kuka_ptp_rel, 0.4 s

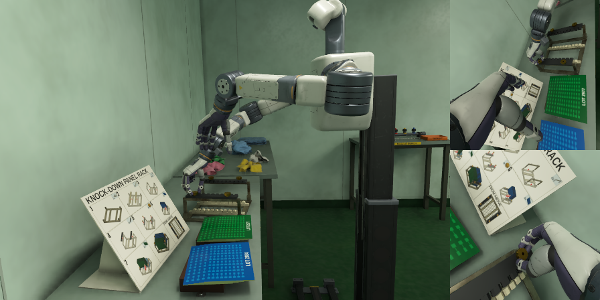R joints 69 16 -97 76 43 -46 53, 619 18 953, -1 0 -100, 90 44 -1, 19, tips 14 29 124, 24 63 125, 6 63 125, -10 41 57, -21 41 51. L joints 55 77 -51 116 96 -61 -17, 476 294 1174, 0 0 -100, -64 77 0, 96, tips 15 12 123, 21 -106 124, 4 -106 125, -13 -107 122, -28 -104 102. Torso joints 873. Base. Camera 357 1312 1336, 10 -98 -16, -99 -9 -5

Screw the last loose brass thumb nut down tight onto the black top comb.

R: PTP_REL {A1 -4.73, A2 -11.88, A3 6.79, A4 -9.29, A5 -10.70, A6 -31.08, A7 37.61}
R: GRIP(3.8)
R: SET_thumb({thumb_x 1.1, thumb_y 2.0, thumb_z -0.9})
R: SET_ring({ring_x 0.2, ring_y 1.0, ring_z -0.2})
L: PTP_REL {A1 0.03, A2 -0.18, A3 -0.05, A4 -0.10, A5 -0.15, A6 -0.06, A7 0.07}
